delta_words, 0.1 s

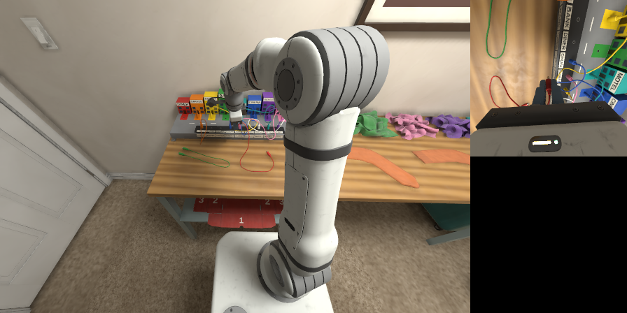R 2 449 570, 4 97 23, -13 -23 97, 10. Base. Camera 578, 0 76 65, 100 0 0

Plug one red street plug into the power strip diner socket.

R left 29 up 10 away 24 tipnear 1 ccw 8 tipright 15 close 10 B500500500
